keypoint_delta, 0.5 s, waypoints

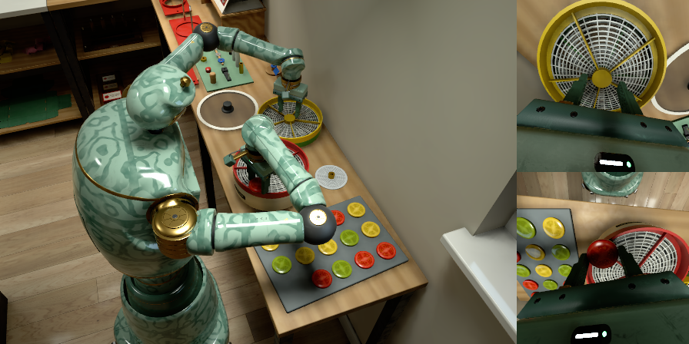R -1 971 822, 0 100 0, -60 0 80, 54. L 110 1025 1207, 0 100 -1, -88 1 47, 54. Base. Camera 1107, 0 75 67, 100 0 0

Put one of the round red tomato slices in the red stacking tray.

R478508557498500506503499499 L500500500 B500500500
